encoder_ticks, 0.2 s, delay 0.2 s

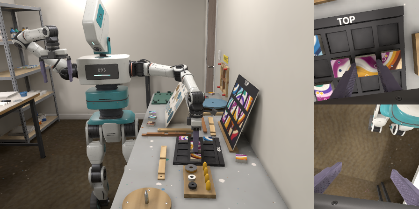R joints -19 133 58 115 -40 96 -123, 306 -212 368, 0 0 -100, 0 100 0, 128. L joints 91 53 -109 51 -77 76 77, 542 516 43, 0 -1 -100, 99 -16 0, 50. Torso joints 388. Base. Camera 1645 315 633, -95 1 -31, 2 100 -4
1829,3566,2712,3355,1591,3136,650,128,3081,2653,809,2625,1168,2915,2921,50,388,0,0,2048

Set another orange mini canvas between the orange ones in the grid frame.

1829,3566,2712,3355,1591,3136,650,128,3063,2652,809,2623,1167,2895,2920,65,388,0,0,2048
